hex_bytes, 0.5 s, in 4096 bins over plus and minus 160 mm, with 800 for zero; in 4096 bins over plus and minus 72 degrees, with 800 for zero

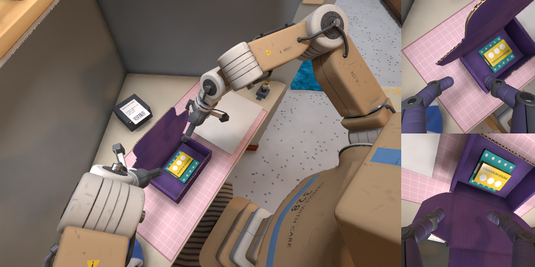R -45 549 344, -37 93 3, -22 -5 -97, 61, tips 0 -43 146, 0 35 147. L -162 520 164, -6 92 38, 93 -8 35, 42, tips 0 30 146, 0 -29 146. Base. Camera 730, 0 86 51, 100 0 0

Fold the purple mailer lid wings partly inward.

6395B075C7787FE702B788008627F48007DD7F2A186F48F5800800800A94800800800800800800800800800
